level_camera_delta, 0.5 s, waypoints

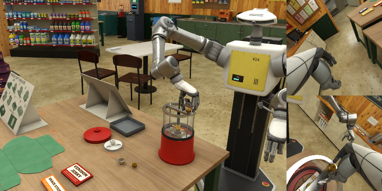R 220 501 1080, 0 100 0, 88 1 -47, 18, tips 15 26 134, 16 75 135, 7 47 80, -11 44 71. L 511 589 835, 0 100 0, 49 0 87, 56, tips 13 -15 134, 26 -87 135, 7 -87 135, -11 -43 72. Base. Camera 794, 0 37 93, 100 0 0

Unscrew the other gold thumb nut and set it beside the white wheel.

R499501499500500500497t501504500i500498500m500500500r500500500 L500500500500500500501t500500500i500500500m500500500r500499500 B500500500
